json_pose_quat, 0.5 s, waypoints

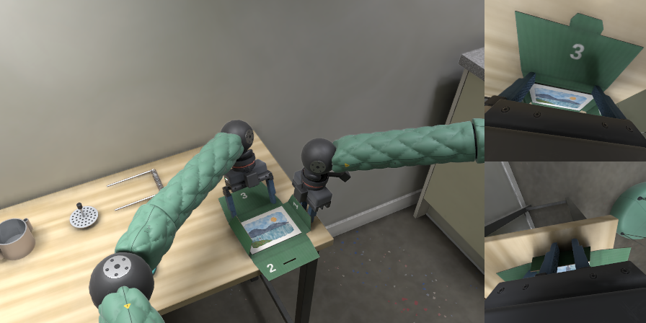R 719 -330 13, 0 11 -99, -100 5 0, 26. L 816 -223 16, -42 2 -91, -5 -100 0, 110. Base. Camera 84 209 1005, 63 -35 -69, -50 -86 -3
{"right": {"position": [0.719, -0.330, 0.013], "rotation": [0.038, -0.688, 0.724, 0.039], "gripper": 0.026}, "left": {"position": [0.816, -0.223, 0.016], "rotation": [0.006, -0.976, 0.027, 0.217], "gripper": 0.110}, "base": [0.000, 0.000, 0.000]}

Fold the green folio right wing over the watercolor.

{"right": {"position": [0.719, -0.324, 0.011], "rotation": [-0.003, -0.688, 0.726, 0.002]}, "left": {"position": [0.815, -0.223, 0.007], "rotation": [0.005, -0.976, 0.023, 0.215]}}
